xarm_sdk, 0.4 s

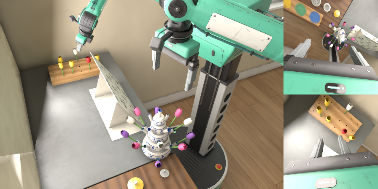R 397 -583 1082, 6 -44 -89, -89 -44 15, 42. L 541 177 1419, 1 -1 -100, 0 -100 1, 110. Base. Camera 980 517 1862, -50 -52 -69, -73 68 2
right.set_servo_cartesian([396.6, -583.4, 1081.7, 170.2, -25.0, -59.5])
right.set_gripper_position(324)
left.set_servo_cartesian([541.0, 177.5, 1419.3, 179.7, -0.3, 0.0])
left.set_gripper_position(850)
base.move(0.0, 0.0, 0.0)

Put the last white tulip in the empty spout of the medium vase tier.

right.set_servo_cartesian([363.2, -670.2, 1037.9, 175.4, -28.1, -71.1])
left.set_servo_cartesian([541.1, 177.6, 1419.2, 179.6, -0.4, 0.0])
